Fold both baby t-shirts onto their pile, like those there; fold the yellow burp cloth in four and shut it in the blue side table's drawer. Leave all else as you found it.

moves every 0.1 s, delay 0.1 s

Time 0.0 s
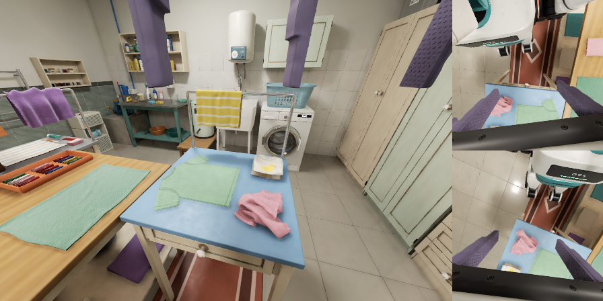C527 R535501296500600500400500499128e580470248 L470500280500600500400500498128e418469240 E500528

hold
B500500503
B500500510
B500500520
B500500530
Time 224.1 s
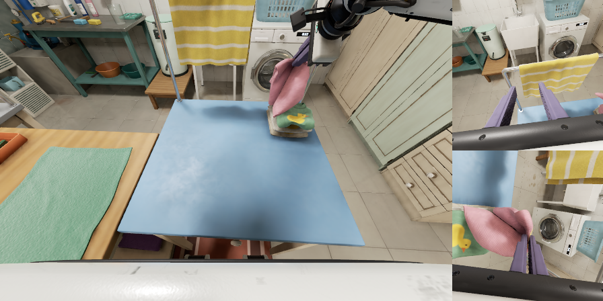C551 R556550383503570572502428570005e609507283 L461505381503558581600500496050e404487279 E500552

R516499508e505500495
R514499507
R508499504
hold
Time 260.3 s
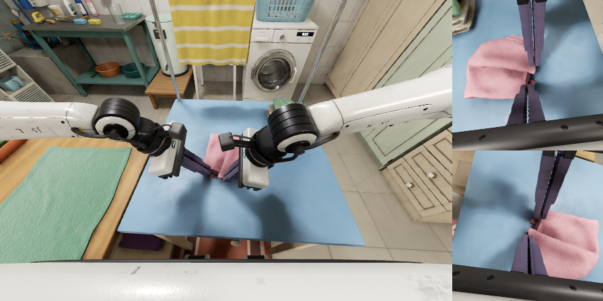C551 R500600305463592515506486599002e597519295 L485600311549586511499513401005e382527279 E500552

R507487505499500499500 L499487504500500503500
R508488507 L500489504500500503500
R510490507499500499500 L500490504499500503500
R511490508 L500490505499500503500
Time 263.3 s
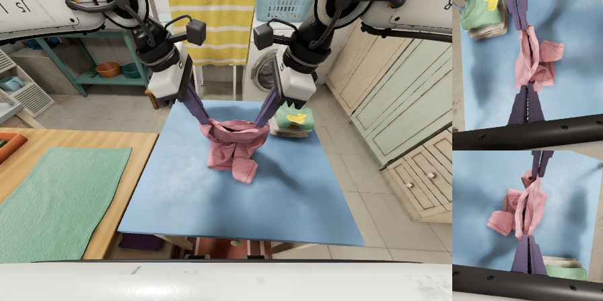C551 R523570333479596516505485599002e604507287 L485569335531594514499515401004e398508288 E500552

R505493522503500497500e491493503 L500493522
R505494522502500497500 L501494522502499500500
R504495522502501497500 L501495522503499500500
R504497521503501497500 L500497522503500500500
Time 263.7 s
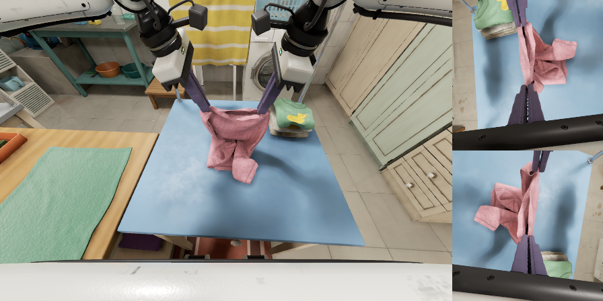C551 R525566343483597519505481598002e600504289 L485566344531593517499519402004e401508290 E500552

R503500521503500498500 L500500521503500499500
R503502521503500498500 L501502521503499499500
R502504521503500498500 L501504521503499500500
R502506520503500499500 L501506520503499500500
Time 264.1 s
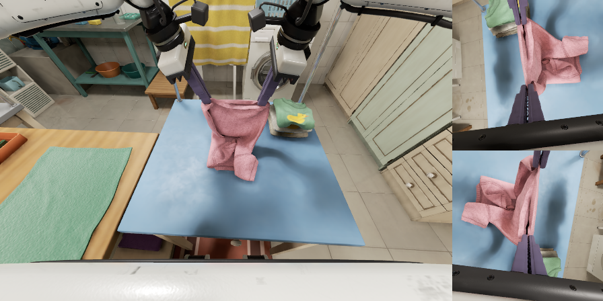C551 R526566352487596523505477597002e596505291 L485566354532592521500522403004e405509292 E500552

R501507520503501499500 L500507520503499500500
R501507520503501498500 L500507520503500500500
R501507520503500498500 L500507521503500500500
R501508520503500499500 L501507520503499500500
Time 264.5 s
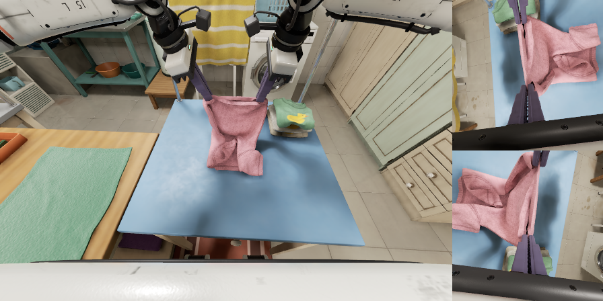C551 R527569361489596527505473596002e592507294 L485569363532592525500526403004e408512295 E500552

R502509520503500499500 L501509519503499500500
R502510520503501499500 L501510520504500500500e507505504
R501512519503501499500 L501512520503500499500e508505504
R501514518503500499500 L500514519503499500500
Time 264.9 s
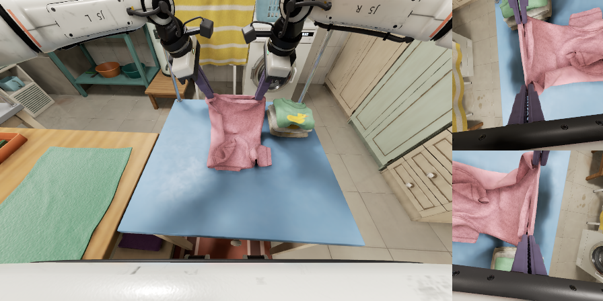C551 R527574370491595531505470595002e588509297 L486573372532590529501530405004e412515297 E500552

R501516518503500500500 L501516518503499500500
R501517518503500500500 L501516518503499500500
R500517518503500500500 L501518518
R500518517503500500500 L501518518503500500500
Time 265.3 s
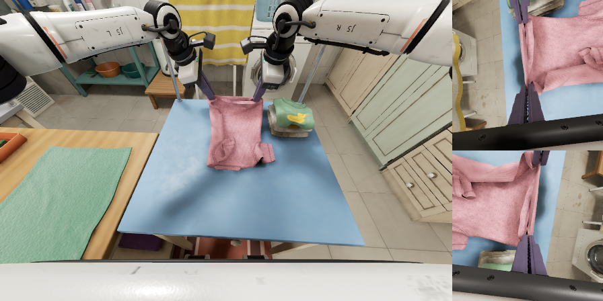C551 R528581378491594534505466594002e585514299 L486581380531589532502534406004e416518300 E500552

R501518517503500500500 L501518516503500499500
R501517515503500500500 L500517515503499499500
R500516512 L500516513
R500515511 L500516511
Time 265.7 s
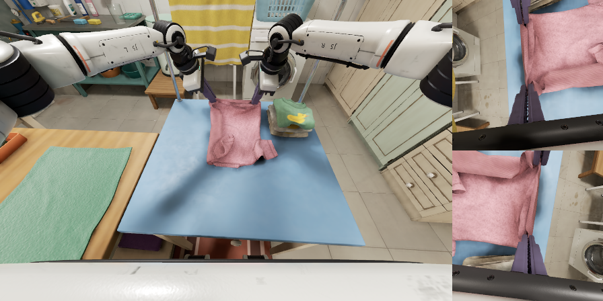C551 R528589385491592538505463593002e581519301 L486589387532588535503537407004e420524302 E500552

R501516509 L500515509
R500515508 L501515508
R500515507 L501515508
R500514506 L501514506
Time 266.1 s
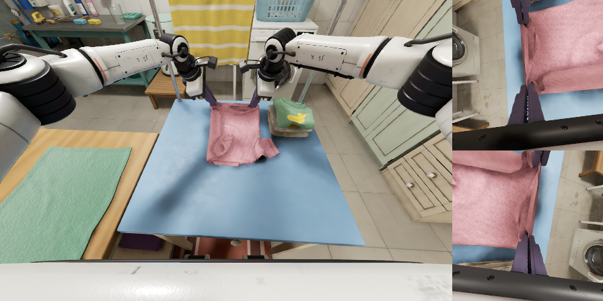C551 R528596389491592538505463593002e578524303 L486596391532588536503537407004e425529303 E500552

R500509504 L500508504
hold
hold
L500500500
hold
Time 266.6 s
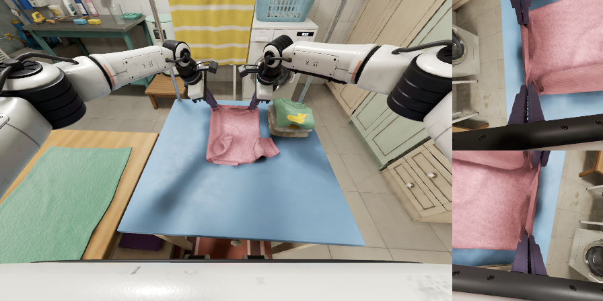C551 R528599390491592538505462593002e576526304 L486599392532588536503537407004e427532304 E500552

R501501501502500500500 L499501501502500500500
R501503502504500500500e505497499 L500503502505499500500
R500504503506501500500e507497498 L500504503506499500500
R500504504507501500510e507497498 L500504504506499500510
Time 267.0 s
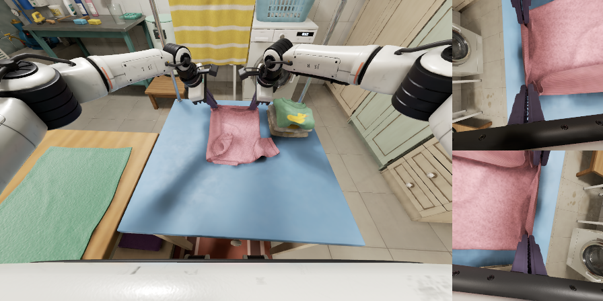C551 R528600391491591542505459591002e577526303 L486600393531586540503541409004e425532303 E500552

R500504503505500500506 L501504503505500499505
R500502503502500500511 L500503503502500500511
R500501503 L499502503
R500501503500500500516 L500503502500500500506
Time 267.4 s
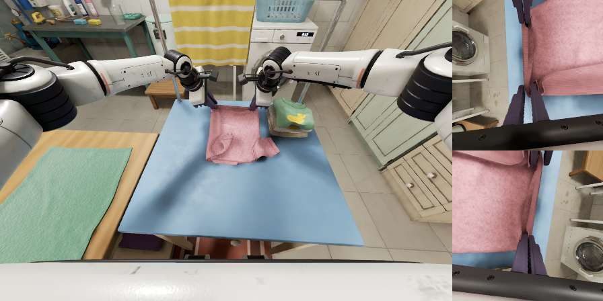C551 R528601392492588547506453588008e579526303 L486601395532584545504546411013e423532303 E500552

R500501503 L500502503
R499501504500499500506 L500503503499500500505
R500500505 L500503504
R501501505500500500500 L501503504
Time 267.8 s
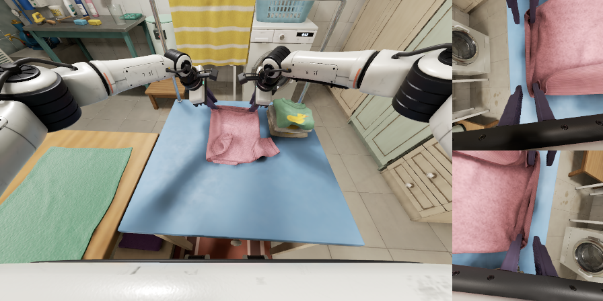C551 R528601394491588547505453588024e578526303 L486601396532583545504546411024e424533303 E500552

R500501505 L501502505
R500500506 L501501505
R500499506 L501500506
R501499506 L501500506
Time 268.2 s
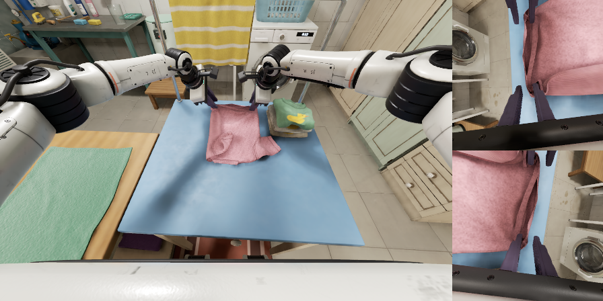C551 R528601396491588547505453588024e576527304 L486601398532584545504546411024e427534304 E500552

R500494503 L500495502
R500486497 L500486497
R500480494 L499480495
R500480493 L499480494
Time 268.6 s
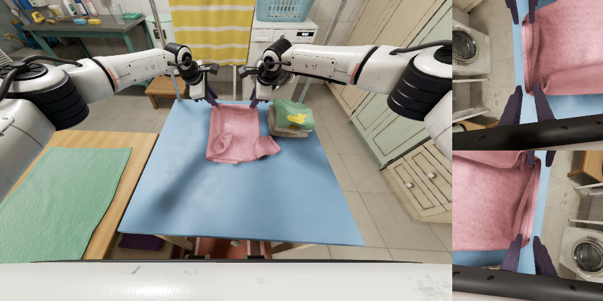C551 R528597396491588547505453588024e576526304 L487597398532584545504546411024e428532304 E500552

R500483489498504501500 L496483489499500500500
R501485483495509503503 L489486483496501500503
R501486479493512504500 L485486479495501499500
R501487477492513504504 L486486478494501499505
